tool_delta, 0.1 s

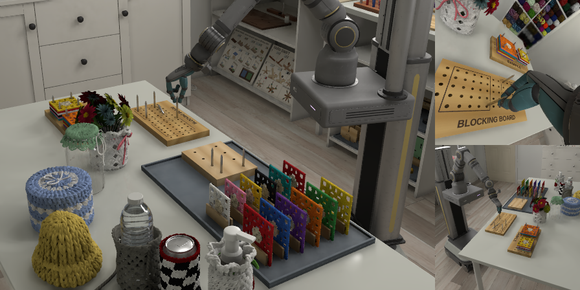R -115 739 1770, 0 100 0, -100 0 6, 0, tips 13 31 105, 14 46 106, 5 36 59. Base. Camera 828, 1 45 89, 100 -1 0

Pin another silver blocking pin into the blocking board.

R500498501t501505498i501496499m500500500
